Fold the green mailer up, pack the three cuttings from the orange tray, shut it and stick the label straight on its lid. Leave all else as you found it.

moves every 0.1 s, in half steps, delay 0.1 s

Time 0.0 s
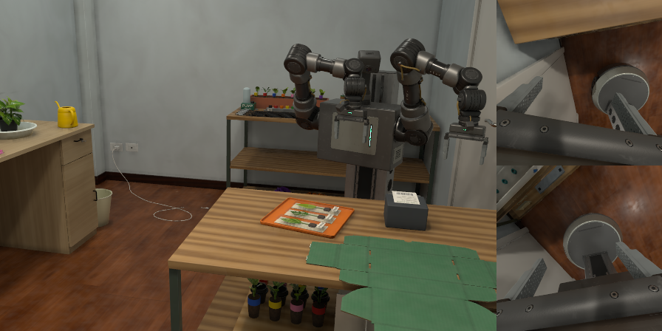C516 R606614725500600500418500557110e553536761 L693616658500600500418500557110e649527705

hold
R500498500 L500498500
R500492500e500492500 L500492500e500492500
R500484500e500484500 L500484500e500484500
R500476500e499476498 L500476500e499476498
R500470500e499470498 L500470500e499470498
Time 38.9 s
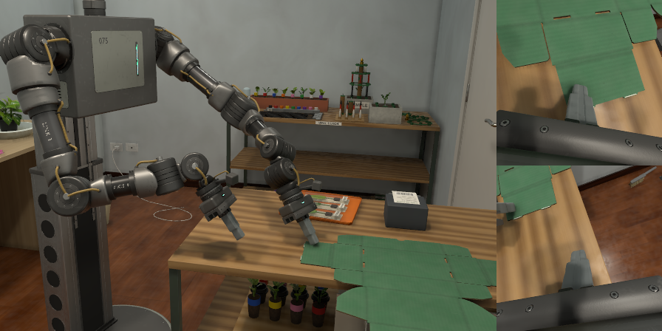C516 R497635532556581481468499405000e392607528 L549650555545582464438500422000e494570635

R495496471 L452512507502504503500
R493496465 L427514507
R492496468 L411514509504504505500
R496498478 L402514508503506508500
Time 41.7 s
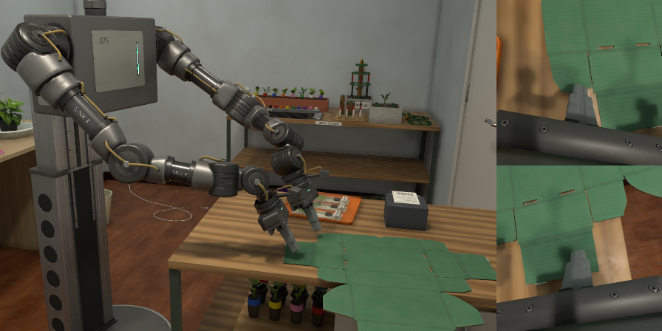C516 R535645534552585492486499401000e428587538 L555645569543587477455499411000e497570642

R508528497 L517528499
R497528500 L500530500
R497526502 L496524498500500500500
R490524503 L487524500
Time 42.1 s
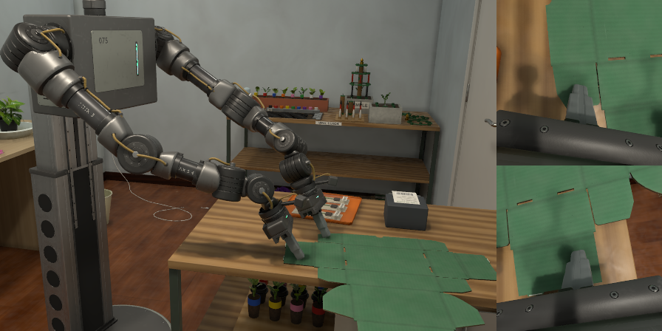C516 R537650533553584492486500401000e433582539 L560650569544587478457500410000e495568633

R480524503501500504500 L476524501
R462524504501500507500 L457524503502502506500
R447524506502500509500 L441524506
R437524507503500510500 L432524507503502508500
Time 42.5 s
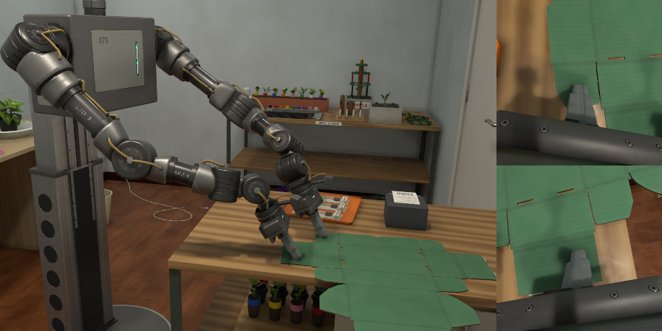C516 R533650534554584491486499401000e430586539 L556650569545587479457500410000e495570637

R438524505503500510500 L433524509505502509500e496524531
R441524503501500512500 L437524507e494518522
R442524504 L438524508503502510500
R440524504501500512500 L435524508503502510500
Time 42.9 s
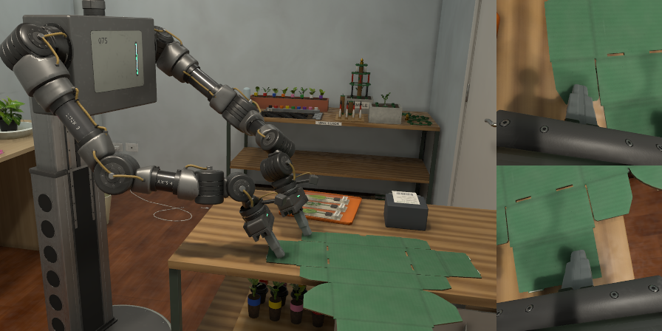C516 R523650535552585492486499401000e419595538 L545650571544587479457500410000e495574645

R440524504 L438524508
R448524502501500512500 L444524506505502509500
R457524501 L454524506
R473524501 L470524503
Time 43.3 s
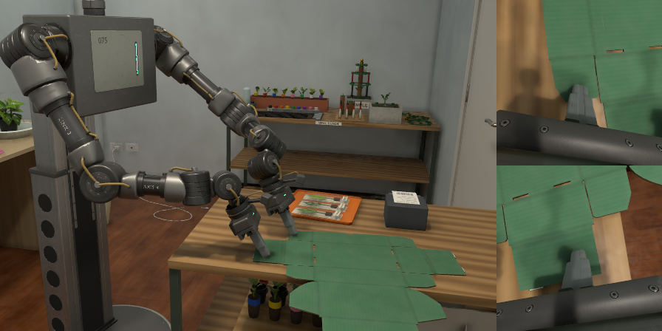C516 R513650536549587492486499401000e410601538 L535650572542588480457500410000e494578649

hold
hold
hold
R496498498 L494496499
R506476498 L506472498
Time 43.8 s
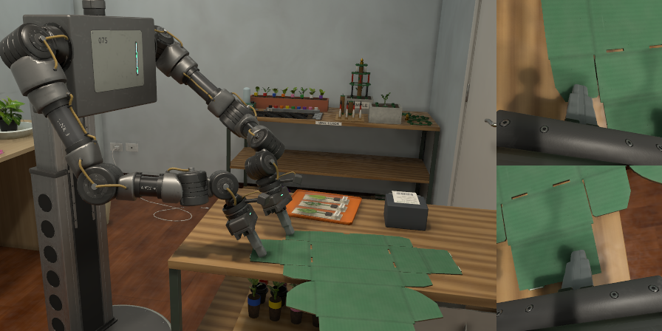C516 R512650537549587492486499401000e408602538 L534650572542589480457500410000e493579650

R538464496500500500500 L543462494500500500500
R562466495501500494500 L571470490498500497500
R578482492498500491500 L588488489496500495500e523458471
R587496490498500491500 L594498487497502492500e518458461
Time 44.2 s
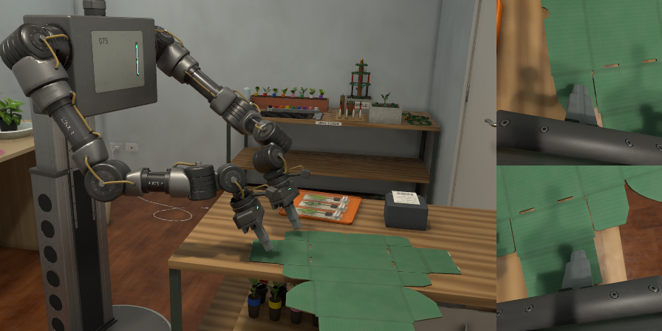C516 R518645536549587493486500401000e414598538 L541644571541589480457500410000e495575648

R579512491498500491500 L587512488
R565522492 L573522489498500494500
R535530496 L542528495
R514528499 L516528498
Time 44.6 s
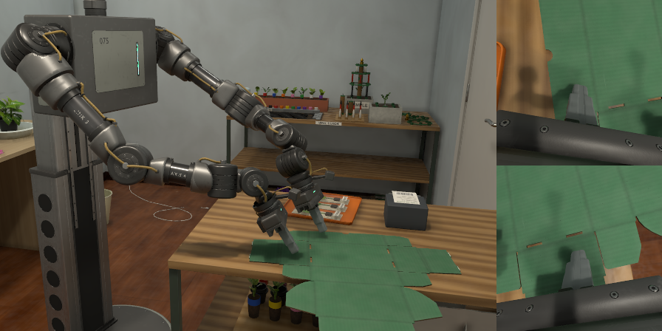C516 R534646534553584492486499401000e428587539 L559647568544587478456500410000e497568637

R500530500 L500530500
R497526500 L494528499
R488526501 L486526501
R477526500 L472526504
